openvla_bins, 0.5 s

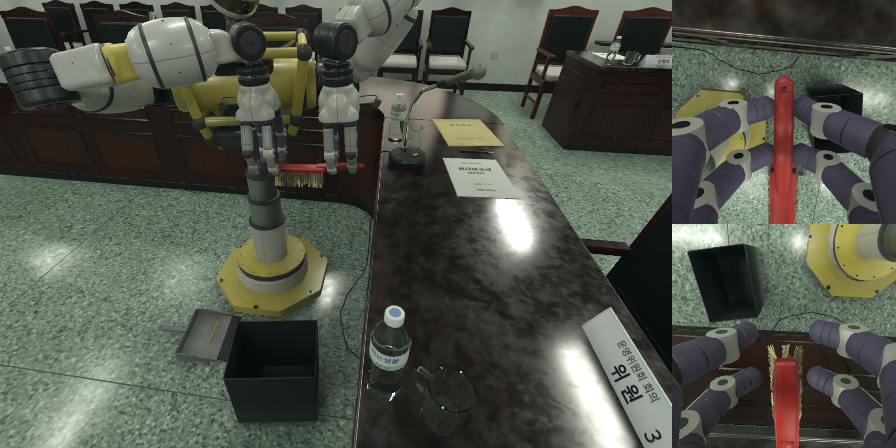R -205 -187 1070, 6 82 57, 8 -58 81, 55, tips 29 -40 234, 29 40 234, -29 40 234, -29 -40 234. L 22 -181 1056, 7 81 59, -7 59 -80, 15, tips 30 20 234, 29 -21 234, -29 -21 234, -29 20 234. Camera 1359, 1 -81 -59

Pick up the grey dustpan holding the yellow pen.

47 163 127 128 127 127 70 128 128 128 128 128 128 128 128 128 128 128 128 128 128 128 128 128 128 1 128 128 128 128 128 128 128 128 128 128 128 128
